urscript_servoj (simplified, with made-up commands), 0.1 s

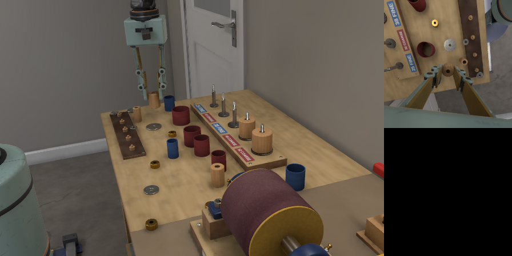R joints 64 25 125 0 29 -44, 288 -529 892, 0 0 -100, 34 94 0, 37. Torso joints 20. Base. Camera -930 -314 1300, 88 -24 -41, -29 -95 -6
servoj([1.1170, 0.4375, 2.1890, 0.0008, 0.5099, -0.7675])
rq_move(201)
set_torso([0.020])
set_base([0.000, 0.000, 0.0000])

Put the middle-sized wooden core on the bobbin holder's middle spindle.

servoj([1.1778, 0.4198, 2.1472, 0.0012, 0.5743, -0.8266])
rq_move(207)
